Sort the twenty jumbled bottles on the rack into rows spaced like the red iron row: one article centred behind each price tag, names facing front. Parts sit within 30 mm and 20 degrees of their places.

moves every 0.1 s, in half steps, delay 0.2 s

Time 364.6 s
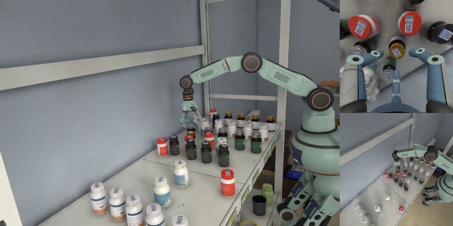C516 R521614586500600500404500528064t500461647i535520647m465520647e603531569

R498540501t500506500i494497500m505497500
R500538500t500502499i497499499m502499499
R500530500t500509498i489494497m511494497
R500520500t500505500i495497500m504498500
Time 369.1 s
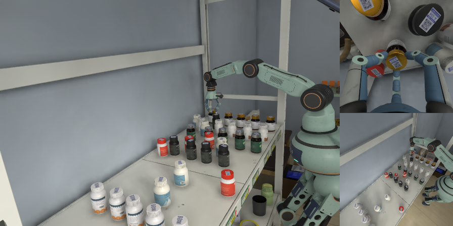C516 R567625682500600499402500480042t500471646i525515646m476514645e622545617

R500504500
hold
hold
R500502500t500509497i487492495m511494496
R500504500t500499500i499500500m501500500
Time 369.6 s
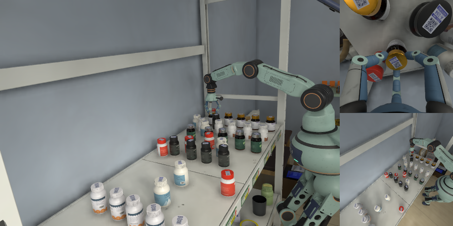C516 R567627682500600500402500480042t500471646i525515646m476515645e622546617

Rt500498500i502501500m498501500
R500502500t500496500i504502500m497502500
R500494500t500491500i508504500m493504500
R500480500i508504500m491505500
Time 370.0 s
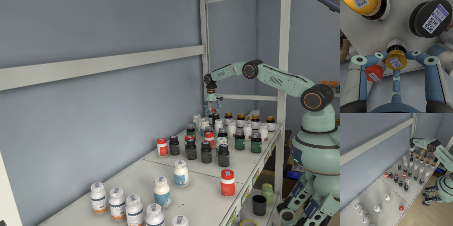C516 R567627682500600500402500480047t500469646i527517646m473516646e622546617

R501462494t500494501m494503501
R502452486i503501501
R505452459
R509460433i500499500
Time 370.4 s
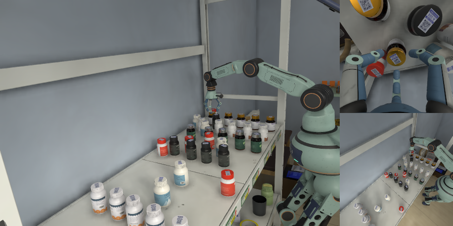C516 R567620680500600500402500480064t500460647i534521646m466520646e623541616

R510476421
R510492424500498500500
R509500440
R506500457
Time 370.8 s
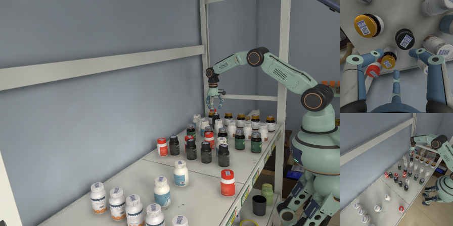C516 R570614663499600500402499479064t500460647i534520646m466520647e626524604

R504500475
R501500487
R499500496
hold
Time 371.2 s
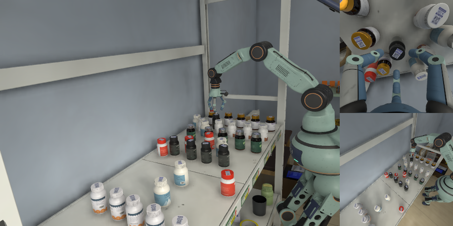C516 R571614658499600500402500479064t500460647i534520646m466520647e627520600

hold
R500510500
R497522500
R497532500
R497534500t500506500i495497500m505497500
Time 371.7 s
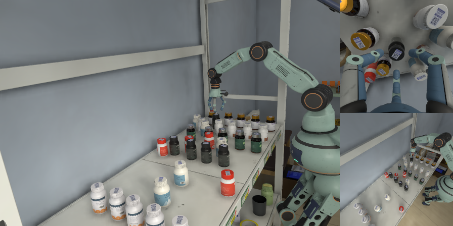C516 R571616658500600500402500479064t500460647i534520646m466520647e627521601

R500530500t500512500i490494500m510494500
R500526500t500512500i490494500m510494500
R500518500t500505498i493496498m507496498
R500512500t500503500i497498500m501499500
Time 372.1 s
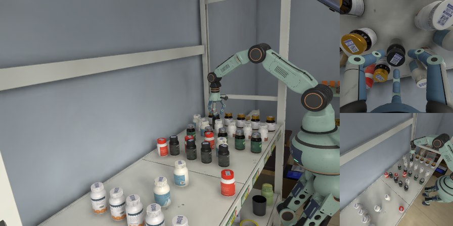C516 R571623658500600500402500479049t500468647i528516646m472517647e625523602

R500506500t500507498i493496498m508495497
Rt500515495i485492494m517490493
Rt500520491i477487488m525485487
R500498500t500518493i479488490m523486489
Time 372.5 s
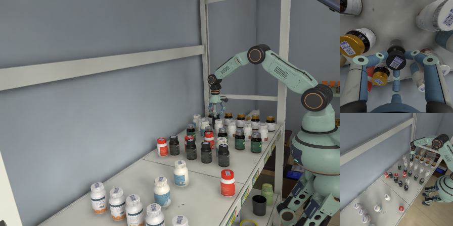C516 R571625658500600500402500479040t500472646i524513646m475515646e625524602

R500484500i481489491m521487490
R500466500t500516494
R500458500i481490492m520487491
R500462500t500515494i482491492m519488491
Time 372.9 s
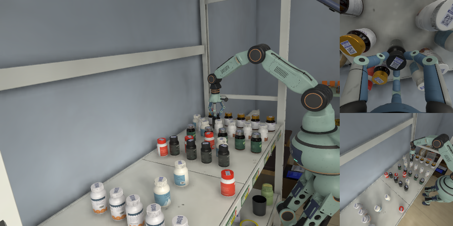C516 R570620658500600500402500479039t500473646i523513645m476515646e626522602

R498476501
R500490500t500514495i483491493m518488492
Ri484491493
R500500500m518489492
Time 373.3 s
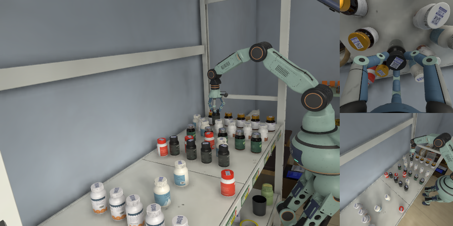C516 R570616658500600500402500479039t500473646i523513646m475515646e627521600

R500498500
R500482497500502500500
R500460493t500513495i485492494m517489493
R500438476500504500500m516489493
R502424454500506500500
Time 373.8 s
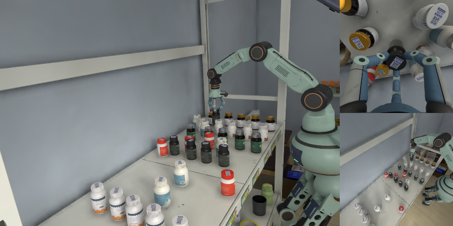C516 R570613658500600500402500480039t500473646i523513646m475515646e628519599

R503422424499508498500
R504428402499510498500
R502442386500512500500
R503456380500512500500
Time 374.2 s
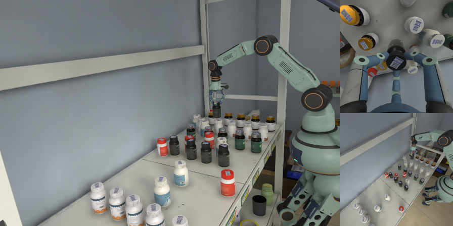C516 R571597645500600500401500485039t500473646i523513646m475514646e634507587

R504470374499512498500
R504480372499514498500
R503488370497514500500
R503492370497514500500
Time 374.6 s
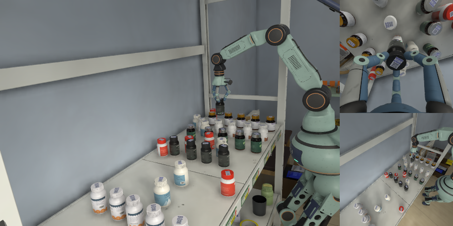C516 R573588618500600501400500495039t500473646i523513646m475514646e643497571

R502496371499516498500
R502500368499516498500
R503500370497514500500
R503500370498514501500
